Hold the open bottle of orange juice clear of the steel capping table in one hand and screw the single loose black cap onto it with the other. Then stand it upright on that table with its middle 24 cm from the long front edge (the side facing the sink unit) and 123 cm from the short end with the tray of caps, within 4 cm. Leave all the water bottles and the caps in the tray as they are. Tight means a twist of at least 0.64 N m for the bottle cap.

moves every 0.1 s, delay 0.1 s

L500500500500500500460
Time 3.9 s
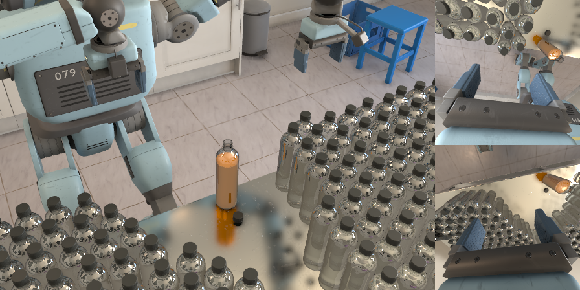C540 R447638451500600500589500546094e357607411 L560642490500600500411500454094e556594590

R500500500502501500500 L498502498500499500460
R500500501505503499500 L496506495500496500460
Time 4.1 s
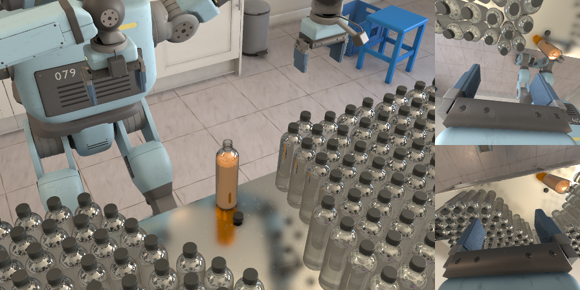C540 R447638452500600500589500546094e357607411 L560642490500600500411500454090e556594590

R501500501509506498500 L494510492500494500471
R501500502512508498500 L492513489500492500500
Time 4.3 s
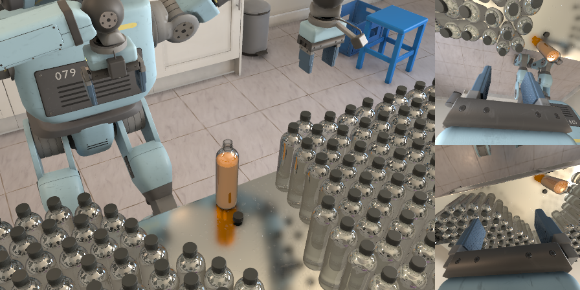C540 R447638452502600507591495541094e356609409 L558644488500600500414500450054e555593588

R502501503514509497500 L491515487500490500500
R502501503515510496500 L490516486500489500500
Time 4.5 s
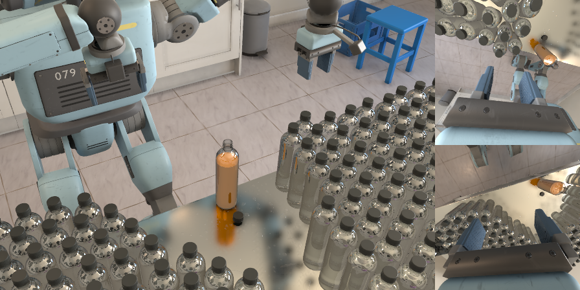C540 R448638452504599515593491536094e355611409 L557647486500600500416500445050e555593587

R503501503515511496500 L489516485500489500500
R504502504514511496500 L489516485500490500500
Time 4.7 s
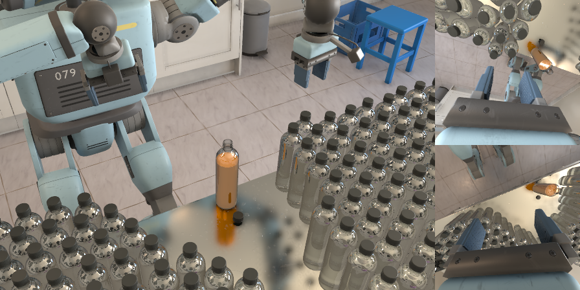C540 R448638453508596526595485527094e353614407 L554650483500600500422500438050e555591583

R505502504514511496500 L489517486500490500500
R505502505515511495500 L489517486500489500500
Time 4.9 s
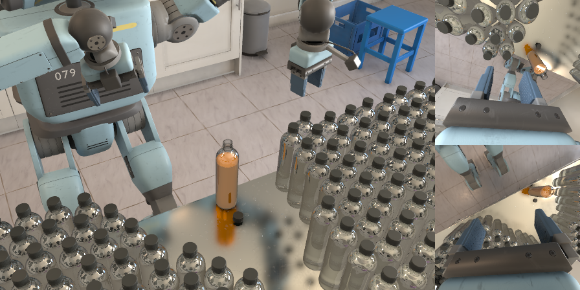C540 R449639454514593535596479517094e352618406 L552654480500600500427500432050e554589579

R506503504514511495500e489515495 L490516486499489500500
R507503504514511495500 L489516486499490500500
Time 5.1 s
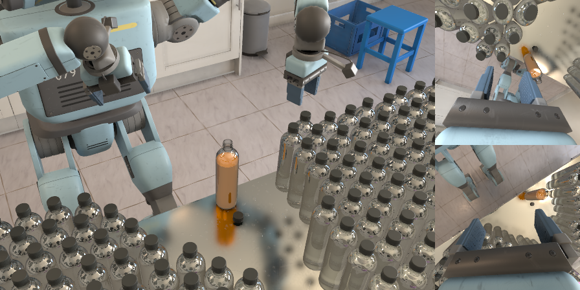C540 R451639455521588544596474506094e349622404 L549658477500600500433500426050e553588575

R508504505514511495500 L489516486500490500500e500499481
R509504504514511495500 L490516486500489500500e505506481
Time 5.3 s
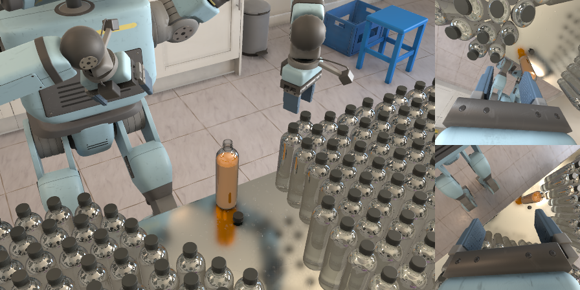C540 R452640456528582550595471495094e347625403 L547661474500600500438500421050e552587571

R510505504513512495500 L490517485500489500500e507511483
R510506504513512495500 L490517486500489501500e508513483
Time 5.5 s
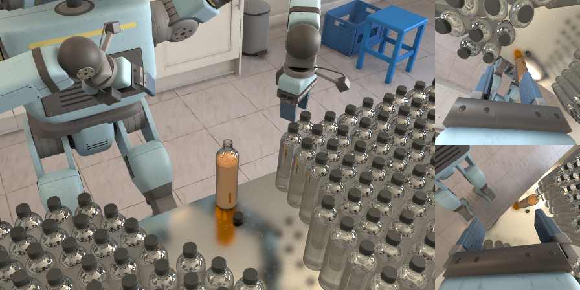C540 R454641457535575556593468484094e346629402 L545665470500600500446500416050e553588566

R510506505513512494500 L490516486500490500500e505509482
R511506505513512494500 L489516486499490500500e503507482
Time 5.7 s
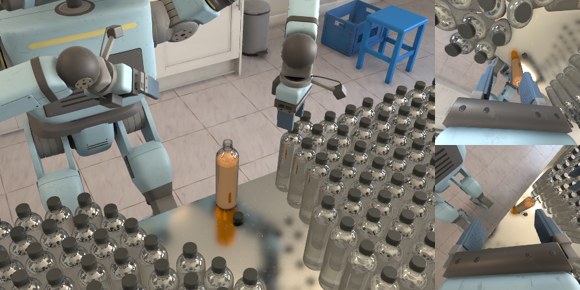C540 R457643458546566560589466469094e343635401 L542670466500600501454501411050e555591560

R512508505513513495500 L489517486499489500500e504510482
R514509504512513495500 L490516486500489500500e505513482
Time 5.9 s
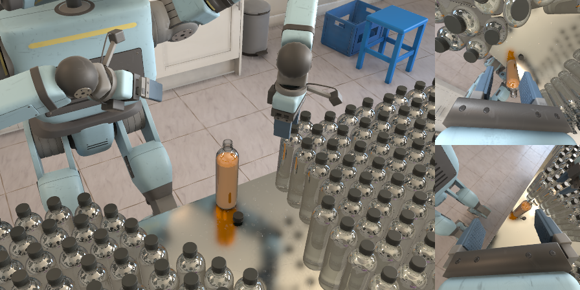C540 R460644459554558561584467457094e342638401 L539673463500600500462500408050e556593556

R515510505512512495500 L490516485500490500500e506515482
R515510504512513495500 L489517486500490500500e503511481
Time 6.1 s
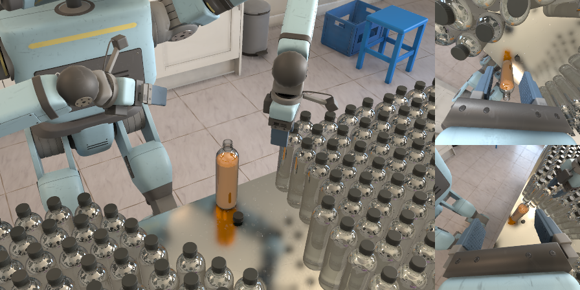C540 R462646460560552561580467449094e341639401 L538676461500600500468500405050e556595554

R515512504512513495500 L489517486500489500500
R516513505512513494500 L489516486499489500500
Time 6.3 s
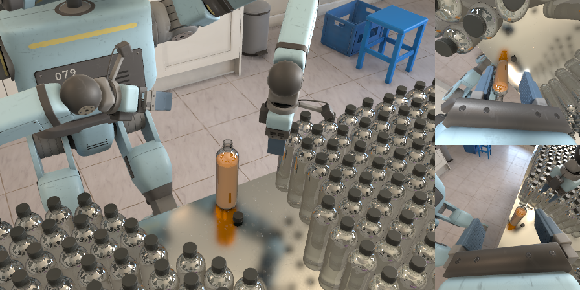C540 R466648461568544559573470438094e341642400 L535680458500600501475501403050e557597550

R518515505512514494500 L490516486499490500500e497505480
R520517505511514495500 L490517486500490500500e502513481
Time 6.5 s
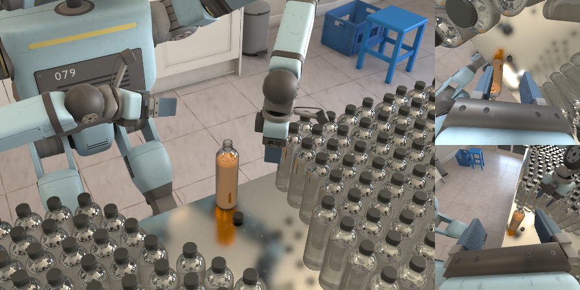C540 R469651462575536555565473429094e341644400 L533683455500600500484500401050e556597545

R519518505510513496500 L491516487500490501500e502514482
R518518506510512496500 L491514488500490501500e498507483
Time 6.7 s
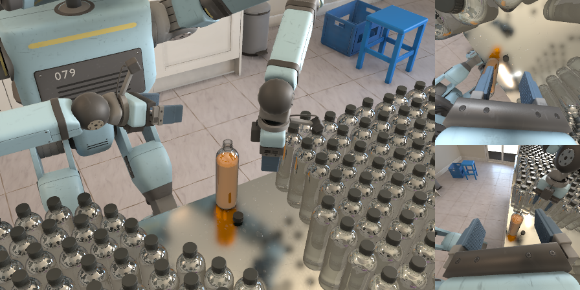C540 R474655463582529550556477420094e343641400 L531687451500600500491500400050e556600540

R516518506509512496500e531419521 L491512488500491500500
R517520504509513495500e542428527 L490514488499491500500
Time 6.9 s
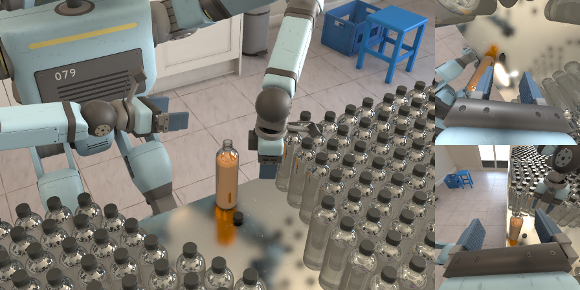C540 R478659465587522545549482414094e348629402 L529690449500600501499501400050e556602537

R519524501509516495500 L491515488499491500500e498510484
R519527502508516495500 L493514488500492500500e503515488
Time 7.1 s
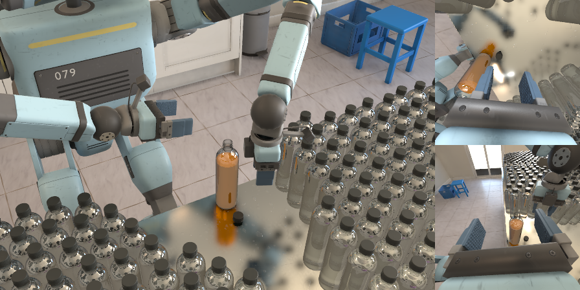C540 R481664465592516536539486409094e357613408 L526693446500600500506500400050e554602532

R518528503507516495500 L494511491500493500500e501511489
R515527503507517495500 L495507494500495500500e498505491
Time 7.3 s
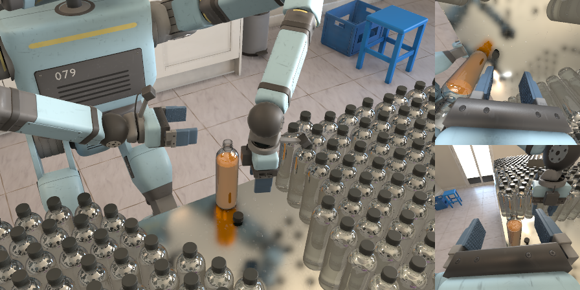C540 R486670466596511526527491404094e367608412 L525696444500600500512500401050e555606529

R511525504506516495500 L496503496500497500500
R509520505505513495500 L498501498
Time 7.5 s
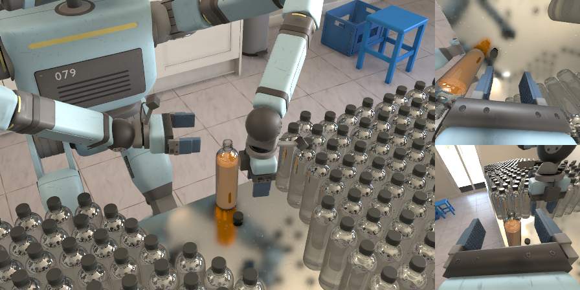C540 R489676466599506514514495401094e377610414 L524697443500600500515500401050e554607527

R507516504504510496500
R505511502502507498500
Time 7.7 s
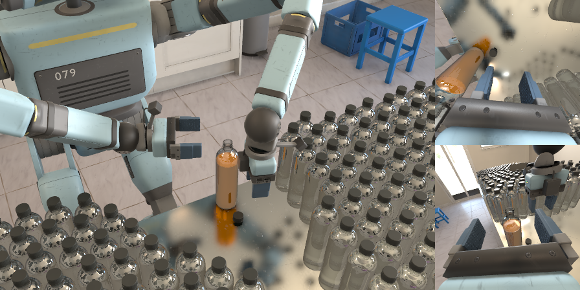C540 R490680467600502505505498400094e383616415 L524698442500600500516500401050e554607527

R503507501501505499500
R501503501501503499500
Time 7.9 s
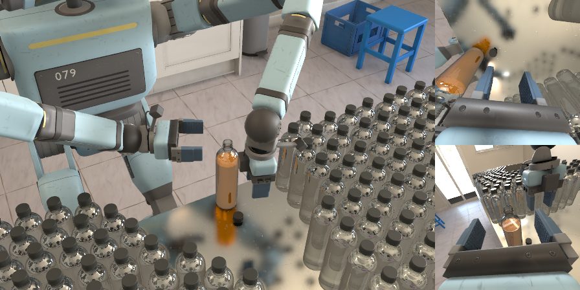C540 R491683468600501499499499400094e388620415 L524698442500600500516500401050e554607527

hold
hold
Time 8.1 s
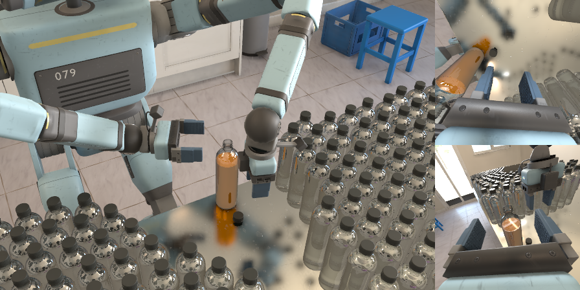C540 R492683468600500498498500400094e388620415 L524698442500600500516500401050e554607527

R500501500 L500501500
R500505500e501503501 L500505500e500505500
R500512500e501511501 L500513500e500513500
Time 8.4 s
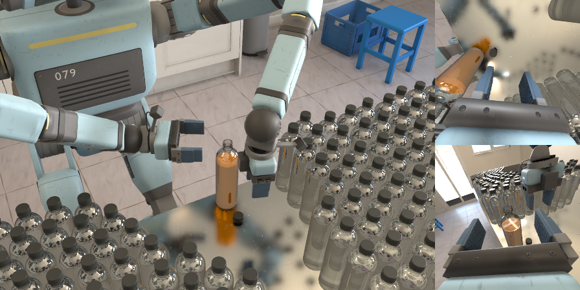C540 R492683468600500498498500400094e388621415 L524698442500600500516500401050e554607527

R500520500e500519500 L501520500e500520500
R500526500e501525499 L501525500e500523499
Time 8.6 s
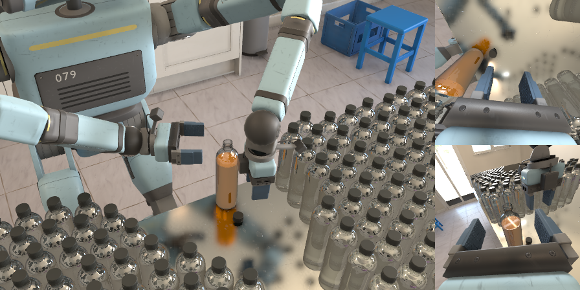C540 R491686468600500498498500400094e388623416 L524700442500600500516500401050e554610527

R500526500e501525499 L500526500e500523499
R500523500e500523499 L499524500e500522499
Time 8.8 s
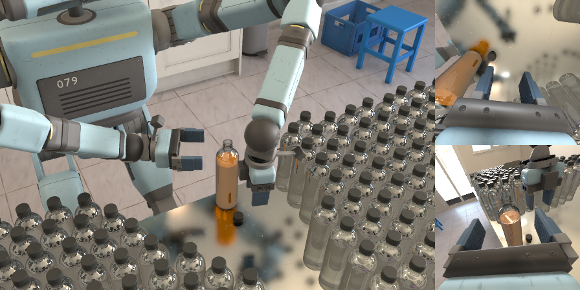C540 R491692468600500498498500400094e389628415 L524706442500600500516500401050e554615526

R500520500e500521500 L500521500e500521500
R500519500e500519500 L500519500e500520501
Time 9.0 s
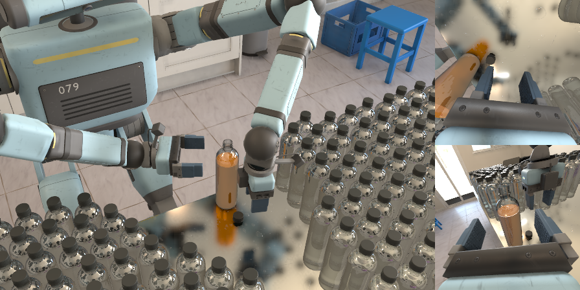C540 R491697468600500498498500400094e389634415 L524711442500600500516500401050e554620526

R500518500e499517501 L500517500e500519501
R500512500e498513501 L500512500e500516502
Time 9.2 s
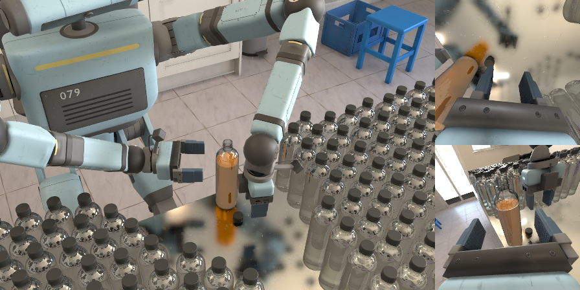C540 R491701468600500498498500400094e389638415 L524716442500600500516500401050e554624526

R500504500e498505501 Le500508502
hold
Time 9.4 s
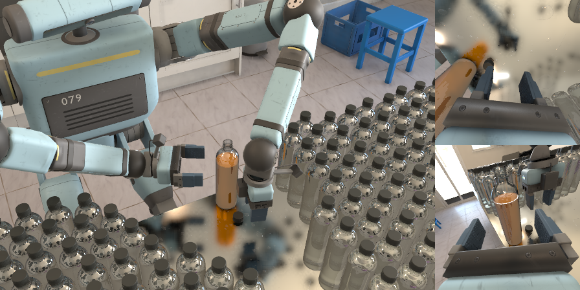C540 R492704468600500498498500400094e388641416 L524719442500600500516500401050e554628527

hold
hold
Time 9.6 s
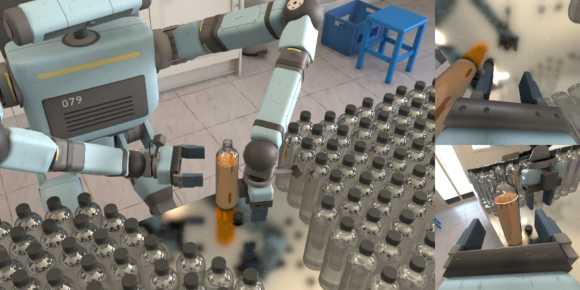C540 R491704468600500498498500400094e388641416 L524719442500600500516500401050e554628527

hold
R506503500500499500490
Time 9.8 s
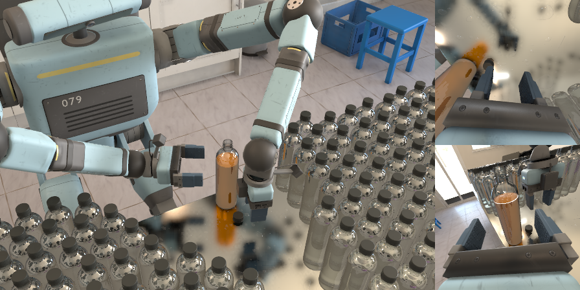C540 R491704468600500498498500400094e388641416 L524719442500600500516500401050e554628527

R513505500
R519506500
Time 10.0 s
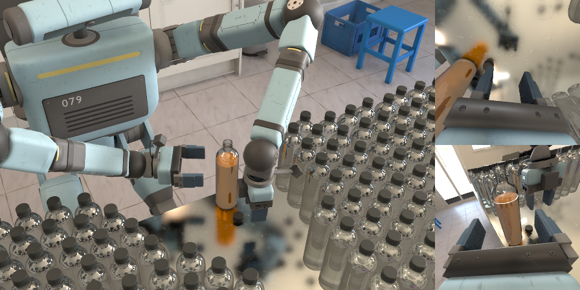C540 R492704468600500499499500400094e389642416 L524719442500600500516500401050e554628527

R524506501
R526505500e518507508
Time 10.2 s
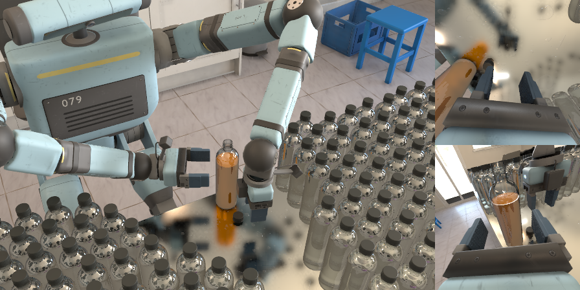C540 R497706468600500499499500400084e391644416 L524719442500600500516500401050e554628527

R526504500e517504509
R522503500
